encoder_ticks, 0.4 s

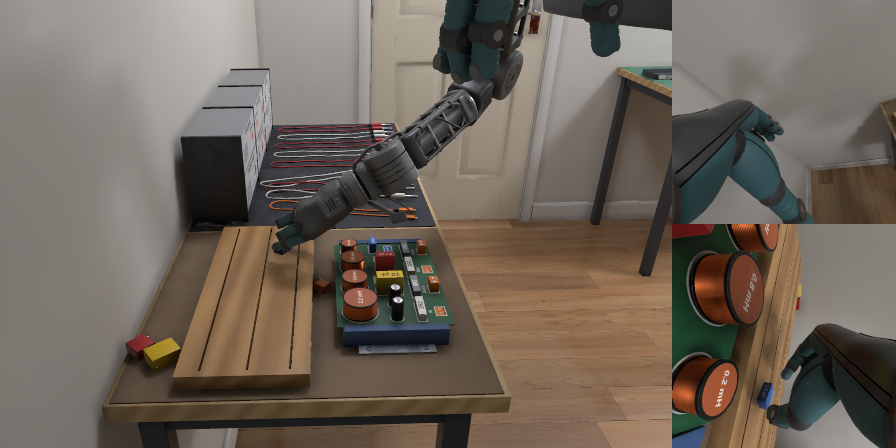R joints -24 24 -19 108 -47 -41 11, 417 -307 52, 41 -67 -62, 86 51 2, 22, tips 15 21 124, 15 73 125, 6 44 74, -10 40 66. L joints 49 60 -30 135 58 -100 53, 449 242 459, 0 0 -100, -100 0 0, 96, tips 15 12 123, 21 -106 124, 4 -106 125, -13 -107 122. Torso joints 483. Base. Camera 702 497 514, -38 -81 -45, -90 43 -1
1775,2327,1829,3281,1512,1583,2177,22,15,21,124,15,73,125,6,44,74,-10,40,66,2603,2730,1712,3588,2713,907,2655,96,15,12,123,21,-106,124,4,-106,125,-13,-107,122,483,0,0,2048

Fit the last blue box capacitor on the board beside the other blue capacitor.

1778,2316,1832,3243,1475,1603,2202,23,15,21,124,15,73,125,6,44,75,-10,40,65,2603,2731,1712,3588,2713,907,2655,96,15,12,123,21,-106,124,4,-106,125,-13,-107,122,483,0,0,2048
